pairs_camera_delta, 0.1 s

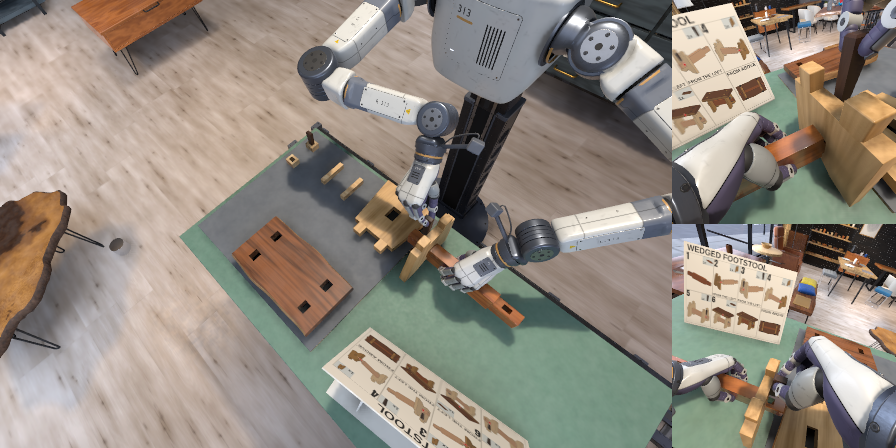R 211 -11 801, 36 67 65, -73 64 -25, 1, tips 15 34 123, 16 55 125, 6 45 63, -10 43 56, -22 41 51. L 291 108 891, -20 12 97, 77 -59 23, 24, tips 14 -26 124, 21 -65 126, 4 -65 125, -13 -64 122, -29 -62 109. Base. Camera 946, -10 -46 -88

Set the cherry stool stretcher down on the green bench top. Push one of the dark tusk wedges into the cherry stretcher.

R: position x=-5 y=-10 z=-15 grip=-1 thumb thumb_x=+3 thumb_y=+25 thumb_z=-10 index index_x=+5 index_y=-26 index_z=-13 middle middle_x=+0 middle_y=+0 middle_z=+0 ring ring_x=+0 ring_y=-1 ring_z=+0 little little_x=+0 little_y=+0 little_z=+0 | L: position x=+0 y=-1 z=-1 rotation rx=+0.1 ry=+0.1 rz=-0.1 grip=-15 thumb thumb_x=+5 thumb_y=-41 thumb_z=-19 index index_x=-1 index_y=+21 index_z=-8 middle middle_x=+1 middle_y=+9 middle_z=-4 ring ring_x=+0 ring_y=+4 ring_z=-1 little little_x=+1 little_y=+2 little_z=+0 | base forward=+0 left=+0 turn_left=+0.0
